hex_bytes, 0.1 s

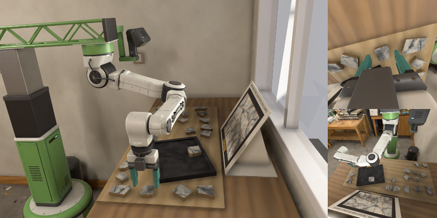R -101 545 743, 0 100 0, -98 0 22, 67. Base. Camera 605, -3 35 94, 100 7 0

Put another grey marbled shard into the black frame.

7F97FC8518027EC7D2499800800800
